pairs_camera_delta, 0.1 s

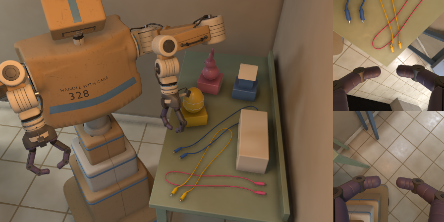R -334 180 977, 25 91 33, -87 37 -33, 22, tips 0 -19 130, 0 19 130. L 28 73 1174, 11 94 33, 61 20 -76, 22, tips 0 20 130, 0 -19 130. Base. Camera 1056, -2 -73 -68

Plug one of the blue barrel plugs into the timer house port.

R: position x=+0 y=+0 z=+0 grip=-1 thumb thumb_x=+0 thumb_y=+0 thumb_z=+0 index index_x=+0 index_y=+0 index_z=+0 | L: position x=+8 y=+18 z=+28 rotation rx=+7.3 ry=-1.7 rz=+0.8 grip=-1 thumb thumb_x=+0 thumb_y=+0 thumb_z=+0 index index_x=+0 index_y=+0 index_z=+0 | base forward=+0 left=+0 turn_left=+0.0
